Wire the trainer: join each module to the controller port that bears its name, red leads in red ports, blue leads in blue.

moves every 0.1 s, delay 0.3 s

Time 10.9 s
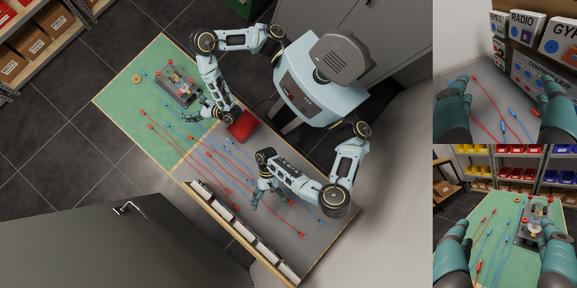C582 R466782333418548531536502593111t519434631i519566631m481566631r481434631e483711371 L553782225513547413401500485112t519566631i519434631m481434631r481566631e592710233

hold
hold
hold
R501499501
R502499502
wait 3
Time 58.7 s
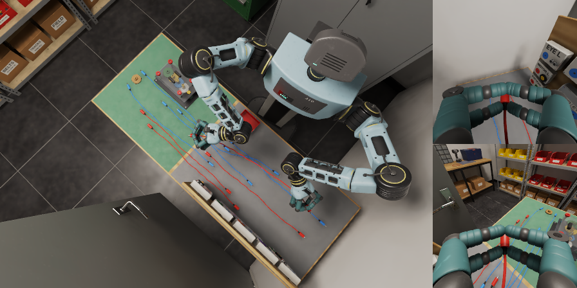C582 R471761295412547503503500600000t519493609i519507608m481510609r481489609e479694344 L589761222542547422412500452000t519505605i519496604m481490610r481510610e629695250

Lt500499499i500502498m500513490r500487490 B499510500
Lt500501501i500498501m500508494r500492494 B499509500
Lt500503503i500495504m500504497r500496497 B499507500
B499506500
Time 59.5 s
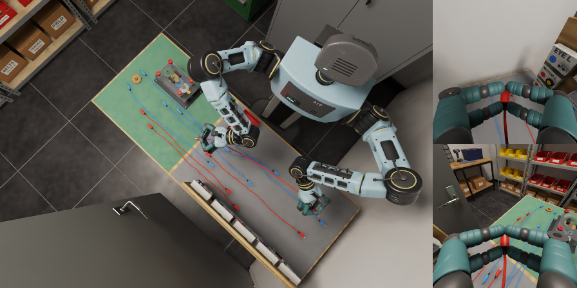C582 R478761292412547503503500600000t519493609i519507608m481510609r481489609e486694340 L596762218542547422412500452001t519509608i519492607m481490610r481511610e636695247

Lt500489489i500515483m500524472r500475472 B499504500
Lt500492493i500512489m500522478r500478478 B499504500
Lt500494495i500508492m500519482r500481482 B500503500
Lt500497498i500504496m500515487r500484487
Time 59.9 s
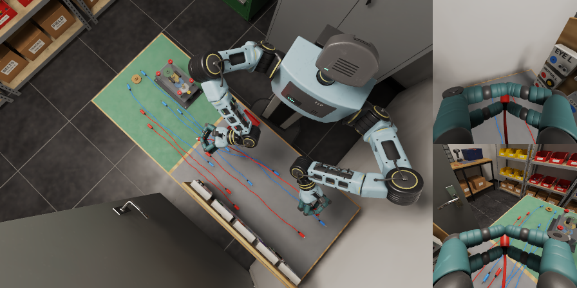C582 R479761292412547503503500600000t519493609i519507608m481510609r481489609e487694340 L597761218542547422412500452000t519505604i519497603m481490610r481510610e637695246

Lt500499500i500501499m500511491r500488491
Lt500502502i500497502m500507495r500493495
Lt500503503i500496504m500504497r500496497
hold
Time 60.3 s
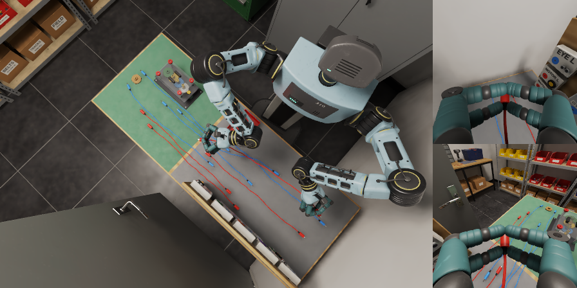C582 R480761291412547503503500600000t519493609i519507608m481510609r481489609e488694339 L599762217542547422412500452000t519506605i519496603m481490610r481510610e638695246

Lt500499499i500501499m500508494r500492494
Lt500490492i500513488m500518484r500481484
Lt500484484i500521476m500525471r500475471
Lt500486486m500526469r500474469
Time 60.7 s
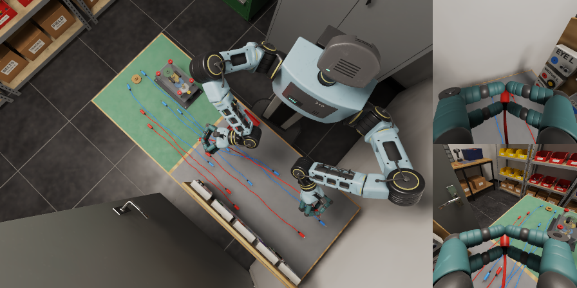C582 R480761291412547503503500600000t519493609i519507608m481510609r481489609e488694339 L598761218542547422412500452001t519509608i519492606m481490610r481511610e638695246

Lt500490490i500515485m500524474r500476474
Lt500493494i500511490m500521479r500479479
Lt500496497i500507494m500518484r500482484
Lt500498498i500503497m500514488r500485488
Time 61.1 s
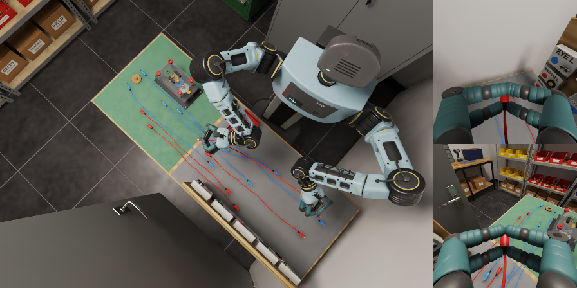C582 R480761291412547503503500600000t519493609i519507608m481510609r481489609e488694339 L598762218542547422412500452000t519505604i519496603m481490610r481510610e638695246

R503502498500499500500 L500502499500502500500t500501501i500500501m500510493r500490493
R508506492500497500500 L500506495500505499500t500503503i500496504m500505497r500495497
R516513483500493500500 L499513489500509497500t500503503i500496504m500504497r500496497
R524520473500489500500 L499520482499514495500
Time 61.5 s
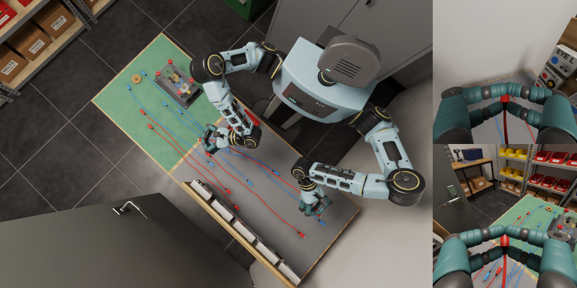C582 R480761291412547503503500600000t519493609i519507608m481510609r481489609e488694339 L598762218542547422412500453000t519506605i519495603m481490610r481510610e638695246

R530526465500487500500 L498527477499518494500t500493495i500508494m500514489r500486489
R534529461500485500500 L498531474499522494500t500485487i500519481m500522477r500478477e510515492
R536531459499484500500 L497532473499523494500t500483482i500522473m500526467r500474467e518525488
R538532458499483499500 L497532473499524494500t500488488i500517481m500525472r500475471e525530487
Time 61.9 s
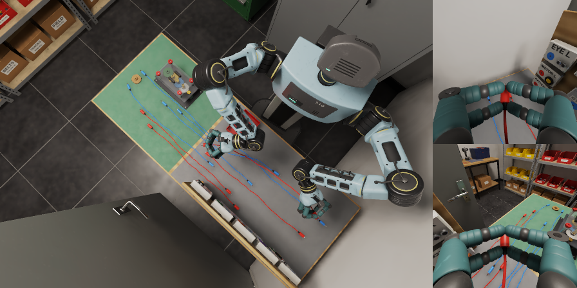C582 R485766284412547496495500600000t519493609i519507608m481510609r481489609e490696334 L597766213534545418407503463001t519509608i519492607m481490610r481511610e639696245

R538532458499482499500 L497533473499524493500t500491492i500513487m500522477r500477477e528534488
R538532458500482499500 L497533473499524493500t500494495i500509491m500520482r500480481e528531492
R537533458500482500500 L497533474499524493500t500497497i500506495m500516486r500484486e530533494
R537533458500482500500 L497533474499524493500t500499499i500502498m500512490r500488490e531533497
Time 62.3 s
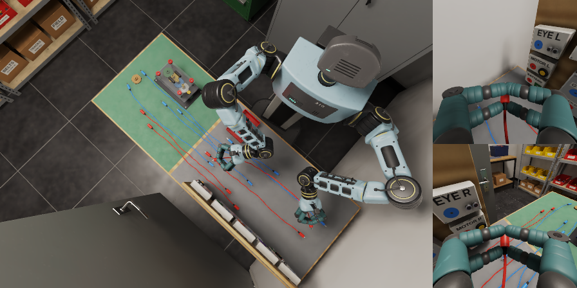C582 R497777270414547480477500597000t519493609i519507608m481510609r481489609e498702320 L596777203515543411401510488000t519505605i519496603m481490610r481510610e643703242

R537532458499483500500 L497533474499524493500t500502502i500498502m500508495r500492495e531532499
R538532458499482499500e524531480 L497534474499524493500t500503503i500495504m500504497r500496497e527529501
R538532458499482499500e519537484 L497533475498524494500i500496503e522526502
R538532458500482499500e514545488 L497533475499524494500t500499499i500501499m500508494r500492494e516522502
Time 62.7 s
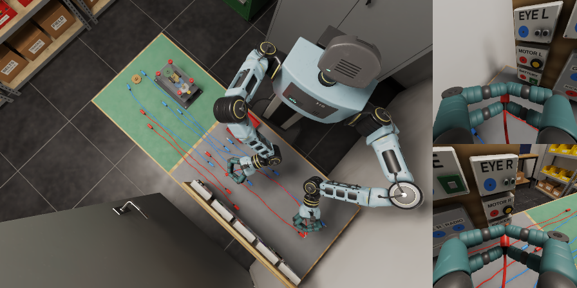C582 R510788254419547463458499591000t519493609i519507608m481510609r481489609e507710309 L594789193494542409403519515000t519507606i519495604m481490610r481510610e653714239

R536532458499482499500e511550492 L497533476499524493500t500490491i500514487m500518483r500481483e513522502
R535532459499483499500e513552495 L497533476499524493500t500484484i500521476m500525472r500475471e511524503
R531533461499484500500e514551498 L496535476499522494500t500486486m500526469r500474469e508529502
R522535463499486500500e515549501 L494537476499518494500t500489490i500514485m500524474r500476473e497530499
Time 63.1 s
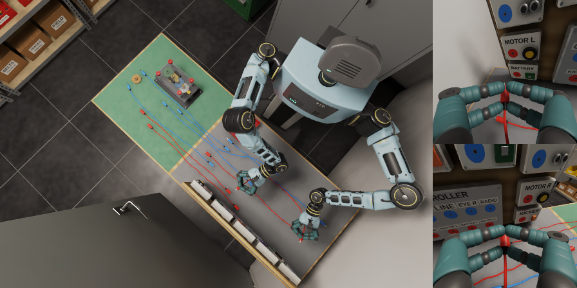C582 R524799239428547449441499581000t519493609i519507608m481510609r481489609e515723303 L592801184473542413412526540000t519508607i519493606m481490610r481511610e660723239

R511536467499489500500e515545503 L491537476500514496500t500493494i500511490m500521479r500479479e483529497
R497535471e513542506 L486535477500509497500t500495497i500507494m500518484r500482484e473528496
R489530477499496500500 L483530480t500498498i500503497m500514488r500485488e473528496
R485523483 L483522484t500500501i500500501m500510493r500490493e479527499
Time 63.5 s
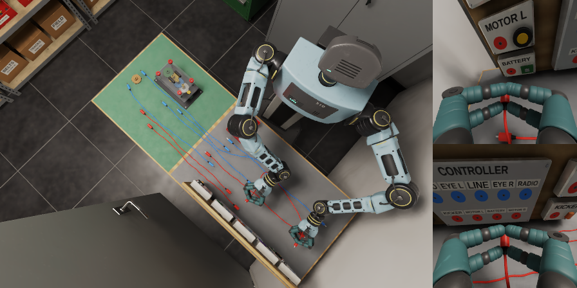C582 R534811225438547437429500570000t519493609i519507608m481510609r481489609e520740302 L590813176457544421426533559000t519505604i519496603m481490610r481510610e663732240

R487514488 L487514488t500503503i500496504m500505497r500495497e483520500
R491507492500499500500 L492506492t500503503i500496504m500504497r500496497
R494502496 L496502496
Lt500493495i500508493m500514489r500486489
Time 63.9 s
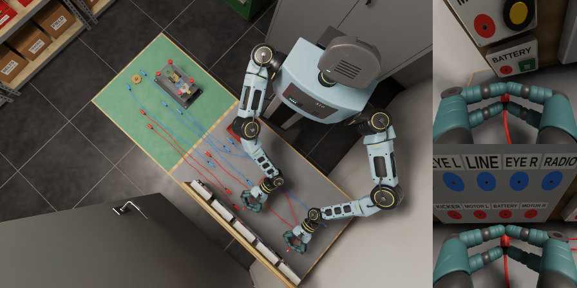C582 R531821217441547435426500567000t519493609i519507608m481510609r481489609e525752303 L585823168453545424431534563000t519507606i519495604m481490610r481511610e655741238

R498499501 Lt500486487i500519481m500522477r500478477
L499498501t500483482i500522473m500526467r500474467
Lt500488488i500517482m500525472r500475471
Lt500491492i500513487m500522477r500477476
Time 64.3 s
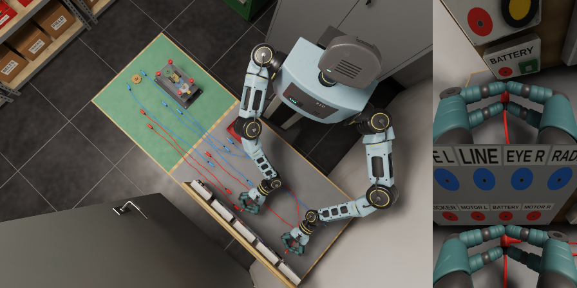C582 R530823215441547434426500567000t519493609i519507608m481510609r481489609e527754304 L583825166453545424430534563000t519506606i519495605m481490610r481511610e652743238

Lt500494494i500509491m500519481r500480481
Lt500497497i500505495m500516486r500483486
R499499502 Lt500499499i500502498m500512490r500487490
L499498502t500502502i500498502m500508495r500492495
Lt500503503i500495504m500504497r500496497
hold
Lt500499499i500501499m500508494r500492494
Lt500490491i500514488m500518484r500481483
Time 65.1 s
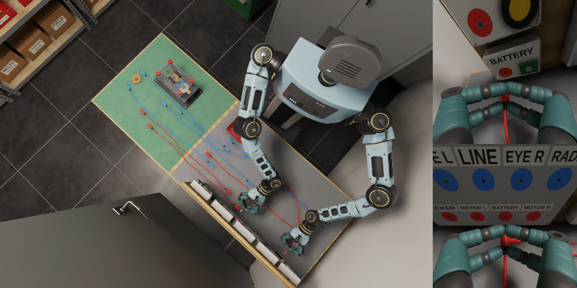C582 R529822215441547434426500567000t519493609i519507608m481510609r481489609e526753304 L583824166453545424430534563000t519507606i519495604m481490610r481511610e652743238

Lt500484484i500521476m500525471r500475471
R499499501 L499499501t500486486i500519479m500525469r500474469
R496498498 L496499498t500490491i500514486m500523475r500476474
R492498495 L493498495t500493494i500511490m500521479r500479479
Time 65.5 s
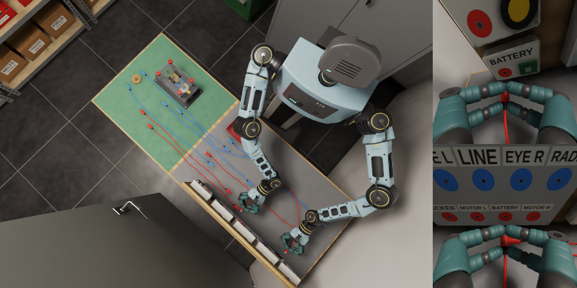C582 R529822215441547434426500567000t519493609i519507608m481510609r481489609e526753304 L583824166453545424430534563000t519507606i519495604m481490610r481511610e652743238

R490498492500500499500 L491498492t500496496i500507494m500518484r500482484
R489499492 L490499492t500498499i500503498m500514489r500486489
R491499493 L491499493t500500501i500499501m500509493r500490493
R493499494500500500500 L493499494t500503503i500495504m500505497r500495497
